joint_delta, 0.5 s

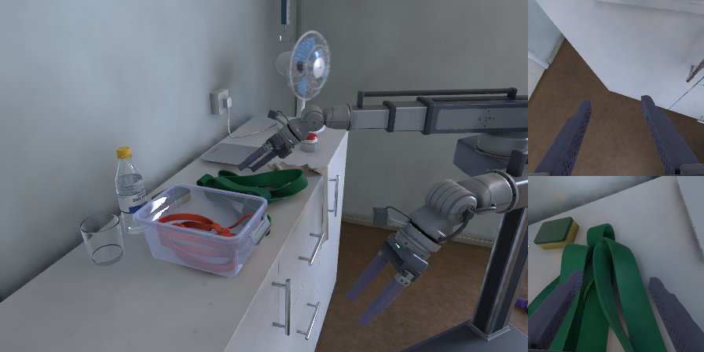R joints 23 79 85 -4 -39 -141, 737 -470 63, 70 -34 -63, -68 -59 -43, 80. L joints -5 79 86 4 -52 161, 757 99 25, 60 -11 -79, -33 -93 -13, 60. Torso joints 704. Camera 1118 504 529, -36 -83 -43, -91 41 -2

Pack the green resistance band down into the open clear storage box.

R500500500500503500500 L500500500500501500500 T494
